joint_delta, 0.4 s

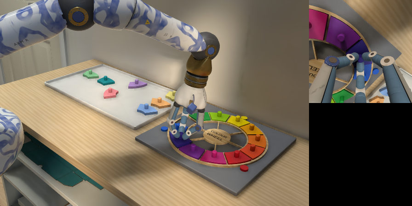R joints 42 61 14 56 -13 75 -125, 522 -337 46, -16 10 -98, -10 99 11, 9, tips 0 -12 146, 11 6 145, -11 6 146. Torso joints 527. Base. Camera -145 -821 543, 67 59 -44, 67 -74 3

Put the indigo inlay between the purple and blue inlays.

R515456504595499404507504t500497500i502501500m499501500 B500500500
